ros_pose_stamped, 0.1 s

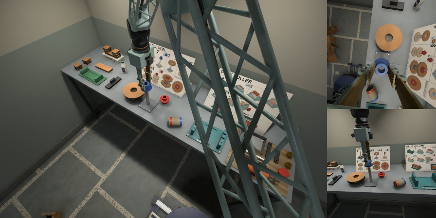R 549 719 219, 0 0 -100, 100 0 0, 49. Base. Camera 42 251 864, 50 33 -80, 55 -84 0
pose: {position: {x: 0.5494, y: 0.7185, z: 0.2188}, orientation: {x: 0.706, y: 0.708, z: 0.001, w: 0.001}}
gripper: {position: 0.0486}
base: {forward: 0.0000, left: 0.0000, turn_left: 0.000}

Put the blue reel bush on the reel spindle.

pose: {position: {x: 0.5498, y: 0.7188, z: 0.2078}, orientation: {x: 0.706, y: 0.708, z: 0.001, w: 0.001}}
gripper: {position: 0.0391}
base: {forward: 0.0001, left: -0.0002, turn_left: 0.000}
